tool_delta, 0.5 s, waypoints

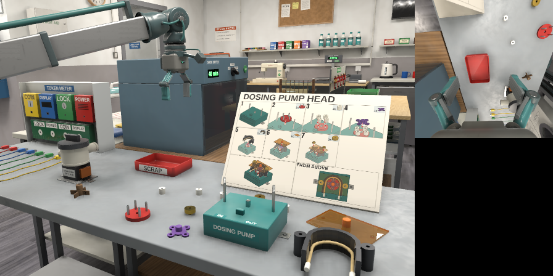R -95 108 1009, 0 100 0, -53 0 -85, 96. Base. Camera 1241, -1 23 97, 100 3 0

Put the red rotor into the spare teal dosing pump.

R500501499 B620504492
